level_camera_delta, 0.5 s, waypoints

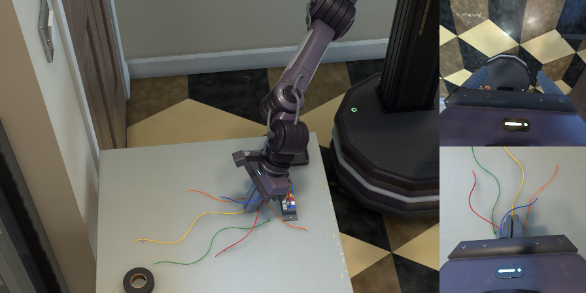R 32 1252 871, -37 91 -16, -40 0 92, 3. L 601 1299 1184, 0 100 0, -100 0 -9, 110. Camera 2027, -2 77 64, 100 3 0

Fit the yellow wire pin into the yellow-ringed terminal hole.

R504482520496513513501 L500500500500500500500
